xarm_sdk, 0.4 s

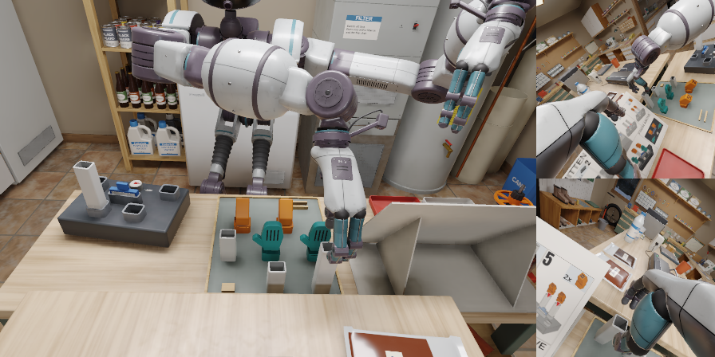R 857 345 177, 0 0 -100, 99 15 0, 59, tips 22 18 153, 34 97 155, 9 98 154. L 621 574 354, 1 0 -100, -91 42 0, 119, tips 22 14 152, 30 -130 154, 6 -130 154. Base. Camera 1287 248 608, -80 -7 -59, -12 99 5
right.set_servo_cartesian([857.1, 345.4, 176.8, 180.0, 0.1, 98.5])
right.set_gripper_position(423)
right.move_thumb(21.7, 18.1, 153.1)
right.move_index(33.6, 97.4, 154.9)
right.move_middle(9.3, 98.1, 154.4)
left.set_servo_cartesian([620.8, 573.7, 354.2, -179.7, 0.3, -114.7])
left.set_gripper_position(850)
left.move_thumb(21.5, 13.7, 151.9)
left.move_index(29.9, -129.7, 153.6)
left.move_middle(5.8, -130.2, 154.5)
base.move(0.0, 0.0, 0.0)

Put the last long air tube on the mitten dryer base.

right.set_servo_cartesian([857.4, 344.2, 169.3, 179.7, -0.1, 98.5])
right.set_gripper_position(419)
right.move_thumb(21.7, 19.4, 153.1)
right.move_index(33.9, 96.7, 154.9)
right.move_middle(9.3, 97.1, 154.4)
left.set_servo_cartesian([621.0, 573.5, 354.1, -179.7, 0.3, -114.7])
base.move(0.0, -0.1, 0.0)
